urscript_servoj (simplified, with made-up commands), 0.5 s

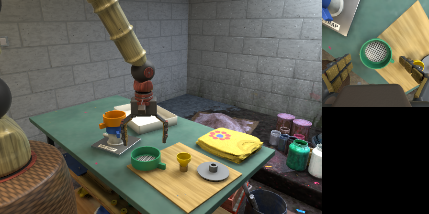R joints 25 7 37 106 2 29 -58, 447 -190 99, 0 1 -100, 53 -85 -1, 132. Torso joints 255. Camera -223 -665 539, 81 48 -34, 51 -86 -1
servoj([0.4359, 0.1286, 0.6534, 1.8454, 0.0267, 0.5147, -1.0199])
rq_move(0)
set_torso([0.255])

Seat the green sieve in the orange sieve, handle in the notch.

servoj([0.4411, 0.1500, 0.6680, 1.8364, 0.0055, 0.4832, -1.0064])
